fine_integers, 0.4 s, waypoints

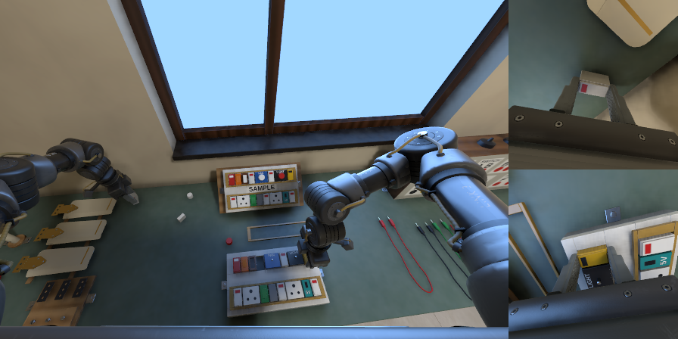R 327 -174 56, 0 0 -100, -99 -11 0, 43. L 579 529 30, 7 -12 -99, 86 51 0, 43. Base. Head 0 48. Camera 126 1 706, 67 0 -74, 0 -100 0
32734,-17431,5556,23381,-20940,-46,4276,57896,52899,3011,14855,26245,-1013,4311,0,0,0,14,8373

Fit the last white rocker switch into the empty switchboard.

32734,-17431,5356,23367,-20944,-28,5276,58061,52888,2948,14851,26254,-1002,3876,-20,0,-2,-2,8373
